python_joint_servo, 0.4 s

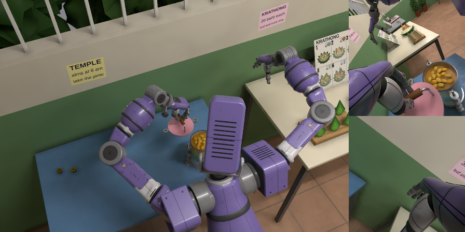R joints 13 114 34 80 108 -67 4, 544 -466 295, 0 0 -100, 100 0 0, 96, tips 15 -12 123, 21 106 124, 4 106 125, -13 107 122. L joints 137 32 -76 95 115 -74 -20, 483 -7 261, 1 0 -100, -5 100 0, 10, tips 15 -34 124, 25 -58 125, 8 -59 125, -10 -43 56. Torso joints 303. Base. Camera -403 379 1502, 57 -23 -79, -40 -92 -2
right.servo_j([0.225, 1.986, 0.596, 1.394, 1.885, -1.167, 0.067])
right.gripper.move(0.096)
right.move_thumb(0.015, -0.012, 0.123)
right.move_index(0.021, 0.106, 0.124)
right.move_middle(0.004, 0.106, 0.125)
right.move_ring(-0.013, 0.107, 0.122)
left.servo_j([2.384, 0.559, -1.327, 1.661, 2.011, -1.296, -0.356])
left.gripper.move(0.010)
left.move_thumb(0.015, -0.034, 0.124)
left.move_index(0.025, -0.058, 0.125)
left.move_middle(0.008, -0.059, 0.125)
left.move_ring(-0.010, -0.043, 0.056)
torso.move(0.303)
base.move(0.000, 0.000, 0.000)

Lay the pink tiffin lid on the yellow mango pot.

right.servo_j([0.227, 1.986, 0.596, 1.394, 1.885, -1.168, 0.068])
left.servo_j([2.431, 0.470, -1.332, 1.857, 1.985, -1.196, -0.131])
left.gripper.move(0.000)
left.move_thumb(0.019, -0.062, 0.111)
left.move_index(0.021, -0.045, 0.120)
left.move_middle(0.005, -0.044, 0.118)
torso.move(0.302)
